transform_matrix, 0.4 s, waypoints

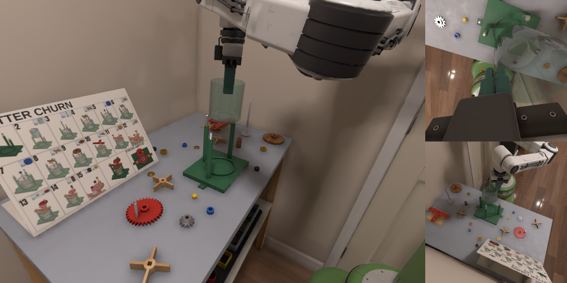R 645 170 324, 0 0 -100, 51 -86 0, 6. Base. Camera 359 724 472, 45 -76 -46, -84 -53 6
matrix: 0.861 0.508 0.000 0.645 0.508 -0.861 0.001 0.170 0.000 -0.002 -1.000 0.324; gripper: 0.006
base: 0.000 0.000 0.000

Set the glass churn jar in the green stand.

matrix: 0.858 0.514 0.003 0.632 0.514 -0.858 -0.003 0.173 0.001 0.004 -1.000 0.192; gripper: 0.000
